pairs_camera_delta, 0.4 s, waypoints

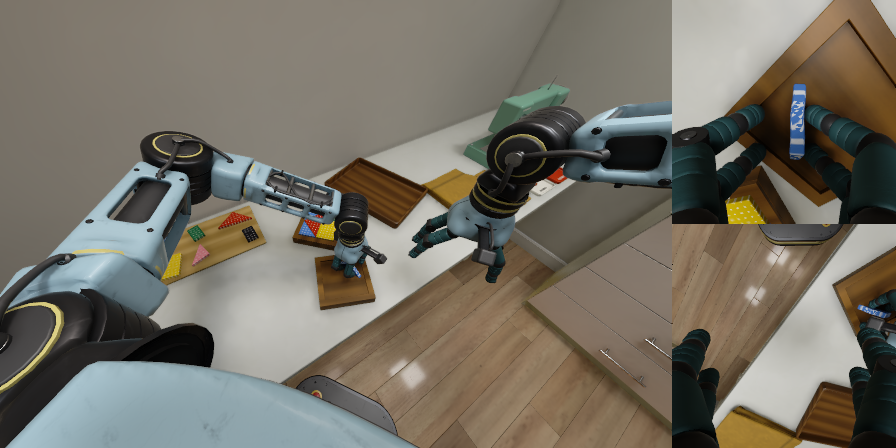R 213 58 410, 0 65 76, -92 -29 25, 112, tips 19 -66 131, 19 66 131, -19 66 131, -19 -66 131. L 43 111 630, 5 59 81, -59 67 -45, 31, tips 19 24 131, 19 -23 131, -19 -23 131, -19 24 131. Base. Camera 597, 0 -64 -76

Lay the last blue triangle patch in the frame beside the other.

R: position x=+0 y=+0 z=+0 | L: position x=+5 y=-8 z=+0 rotation rx=+1.9 ry=+1.1 rz=-0.3 grip=+1 thumb thumb_x=+0 thumb_y=+0 thumb_z=+0 index index_x=+0 index_y=+0 index_z=+0 middle middle_x=+0 middle_y=+0 middle_z=+0 ring ring_x=+0 ring_y=+0 ring_z=+0 | base forward=+0 left=+0 turn_left=+0.0
